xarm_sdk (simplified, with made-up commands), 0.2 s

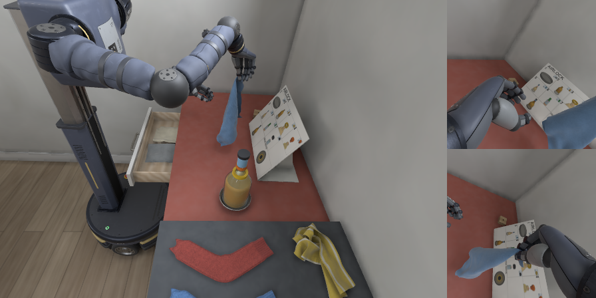R 590 15 1153, 14 -9 -99, 52 85 0, 0, tips 16 45 125, 22 55 127, 4 50 126, -13 47 122, -28 49 109. L 462 155 966, 81 -51 -31, -53 -85 0, 30, tips 15 -25 125, 21 -69 125, 4 -69 126, -13 -70 121, -28 -71 109. Base. Camera 492 -847 1572, 5 73 -69, 100 1 8
right.set_servo_cartesian([590.1, 14.7, 1153.3, -179.8, 9.4, 148.5])
right.set_gripper_position(0)
right.move_thumb(15.8, 45.0, 125.2)
right.move_index(22.2, 55.0, 126.7)
right.move_middle(4.2, 50.0, 125.9)
right.move_ring(-12.7, 47.2, 121.5)
right.move_little(-27.9, 48.8, 109.5)
left.set_servo_cartesian([462.3, 154.6, 965.9, -179.9, -72.2, -32.3])
left.set_gripper_position(262)
left.move_thumb(14.7, -24.5, 124.6)
left.move_index(21.2, -69.2, 125.1)
left.move_middle(3.8, -69.0, 125.5)
left.move_ring(-12.7, -69.8, 121.3)
left.move_little(-27.6, -71.4, 109.3)
base.move(0.0, 0.0, 0.0)

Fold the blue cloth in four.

right.set_servo_cartesian([588.7, 16.5, 1153.1, -179.4, 9.1, 156.0])
right.move_thumb(17.0, 62.8, 118.9)
right.move_index(20.8, 43.6, 122.5)
right.move_middle(4.6, 44.6, 123.3)
right.move_ring(-12.7, 47.7, 121.5)
right.move_little(-27.8, 48.8, 109.5)
left.set_servo_cartesian([462.3, 154.7, 966.1, -180.0, -72.2, -32.2])
left.set_gripper_position(260)
left.move_thumb(14.8, -24.2, 124.5)
left.move_index(21.3, -69.3, 125.1)
left.move_middle(3.8, -69.1, 125.5)
left.move_ring(-12.7, -69.9, 121.3)
left.move_little(-28.0, -70.7, 109.8)
base.move(0.2, 0.0, 0.0)
